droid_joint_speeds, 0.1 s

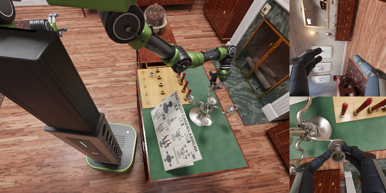R joints 60 39 47 -39 -100 -75, 309 -759 1018, -3 1 -100, 98 20 -2, 26, tips 0 -24 144, 12 20 146, -12 20 146. L joints 14 -19 140 0 -81 0, 501 325 1233, 95 24 -18, -17 -4 -98, 80, tips 0 49 146, 12 -48 147, -12 -48 147. Torso joints 824. Base. Camera -347 -345 1817, 53 5 -85, 12 -99 2

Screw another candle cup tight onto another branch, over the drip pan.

[-0.01, -0.04, 0.07, -0.04, 0.10, -0.14, 0.79, 0.000, 0.015, 0.000, 0.000, 0.000, 0.000, 0.000, 0.000, 0.000, -0.02, 0.00, 0.00, -0.01, 0.00, 0.01, 0.37, 0.000, 0.000, 0.000, 0.000, 0.000, 0.000, 0.000, 0.000, 0.000, 0.000, 0.000, 0.000, 0.00]
